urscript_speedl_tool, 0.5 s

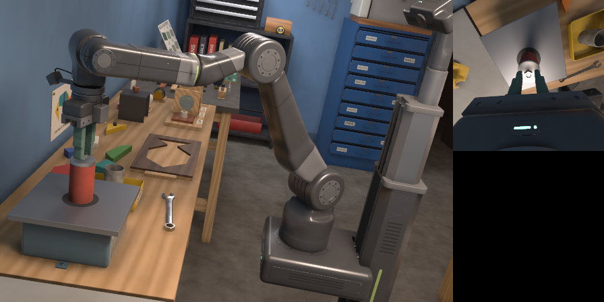R -250 422 1024, -1 100 0, 30 0 95, 25. Base. Camera 648, 5 34 94, 99 -16 0

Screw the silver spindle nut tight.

speedl(in_tool([-0.002, 0.000, 0.000, 0.00, 0.00, -0.01]), a=5)
rq_move(239)
set_base([0.000, 0.000, 0.000])
